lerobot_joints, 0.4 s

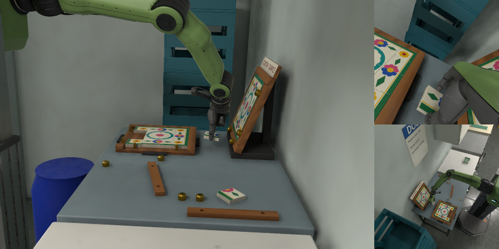R joints -53 85 67 25 90, 310 -619 892, 0 8 -100, 100 -4 0, 30, tips 15 15 125, 16 76 125, 6 44 63, -10 42 56. Torso joints 791. Base. Camera -955 -700 1283, 95 13 -27, 14 -99 3
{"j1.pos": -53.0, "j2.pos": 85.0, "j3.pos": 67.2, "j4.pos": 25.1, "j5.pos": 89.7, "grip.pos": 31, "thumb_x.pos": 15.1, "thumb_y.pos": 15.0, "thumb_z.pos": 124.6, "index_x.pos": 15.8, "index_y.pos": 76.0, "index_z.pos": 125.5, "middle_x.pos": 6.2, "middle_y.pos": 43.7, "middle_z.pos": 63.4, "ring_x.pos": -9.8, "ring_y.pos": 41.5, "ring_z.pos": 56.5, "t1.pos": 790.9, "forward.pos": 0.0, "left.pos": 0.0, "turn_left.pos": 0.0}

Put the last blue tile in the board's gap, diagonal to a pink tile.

{"j1.pos": -49.3, "j2.pos": 85.8, "j3.pos": 83.7, "j4.pos": -5.1, "j5.pos": 101.9, "grip.pos": 16, "thumb_x.pos": 17.0, "thumb_y.pos": 38.5, "thumb_z.pos": 120.5, "index_x.pos": 17.9, "index_y.pos": 53.4, "index_z.pos": 120.5, "middle_x.pos": 6.2, "middle_y.pos": 44.2, "middle_z.pos": 63.0, "ring_x.pos": -9.8, "ring_y.pos": 42.0, "ring_z.pos": 56.0, "t1.pos": 791.6, "forward.pos": 0.0, "left.pos": 0.0, "turn_left.pos": 0.0}
